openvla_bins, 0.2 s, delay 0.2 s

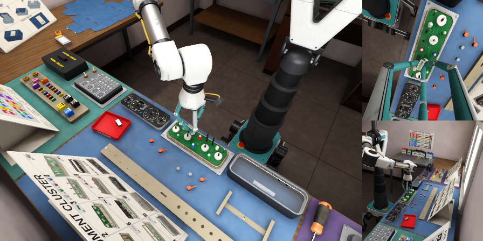R 33 29 753, -1 62 78, -74 52 -42, 10, tips 0 -18 200, 8 5 198, -5 5 199. Base. Camera 684, 0 -62 -79

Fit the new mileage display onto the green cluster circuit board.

128 128 128 128 128 128 0 128 128 128 128 128 128 127 128 128 128 128 128
